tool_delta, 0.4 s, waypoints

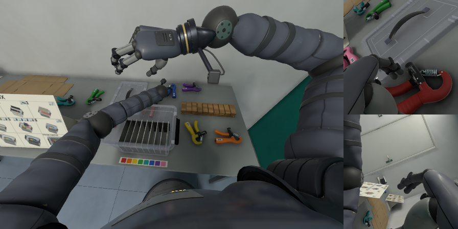R -100 183 285, -65 71 26, -73 -50 -46, 75, tips 15 2 124, 24 92 126, 7 92 125, -10 40 66, -21 39 60. L -145 588 495, 3 99 13, 97 0 -25, 75, tips 15 -2 124, 24 -92 125, 6 -92 125, -10 -40 66, -21 -39 59. Base. Camera 621, 0 81 59, 100 0 0

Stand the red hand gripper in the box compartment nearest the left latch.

R500500500500500500501t500500501i500499500m500500500r500500500l501500499 L498500517500500500499t500499501i500500501m500500500r500500500l500500500 B500500500
